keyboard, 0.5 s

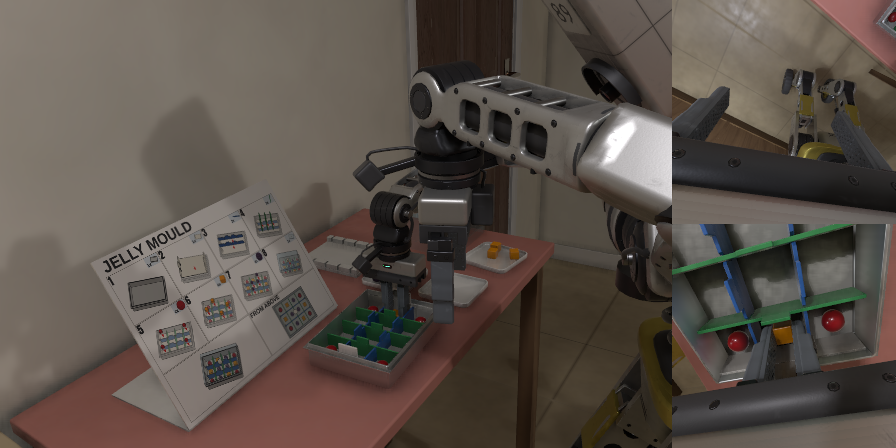R 63 614 1031, 0 100 0, -85 0 53, 19. L 99 331 605, 0 100 0, 29 0 96, 110. Base. Camera 647, -3 38 92, 100 8 0

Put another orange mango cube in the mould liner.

R> r6 z15
